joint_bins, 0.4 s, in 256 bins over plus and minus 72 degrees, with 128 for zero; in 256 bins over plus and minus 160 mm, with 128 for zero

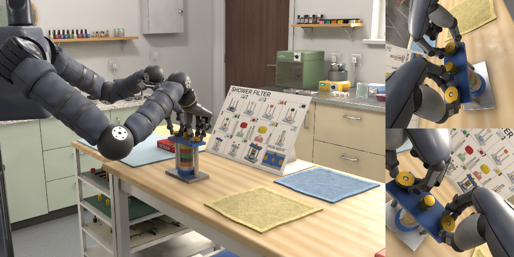R joints 46 21 -43 96 45 -78 6, 575 -48 1002, -1 0 -100, 74 67 0, 21, tips 15 29 124, 24 64 125, 6 66 125, -10 40 60, -21 40 54. L joints 50 30 -54 107 49 -75 16, 527 52 1002, -1 1 -100, -73 68 2, 21, tips 15 -30 124, 24 -66 125, 5 -65 124, -10 -40 59, -21 -40 54. Torso joints 783. Base. Camera 290 -1450 1370, 19 96 -23, 98 -20 -2

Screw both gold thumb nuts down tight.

124 120 127 135 94 110 173 67 126 109 134 129 137 130 128 138 131 128 128 130 128 127 129 134 127 129 112 163 129 71 67 127 146 133 129 117 130 128 120 131 129 128 130 128 128 129 128 128 128 128
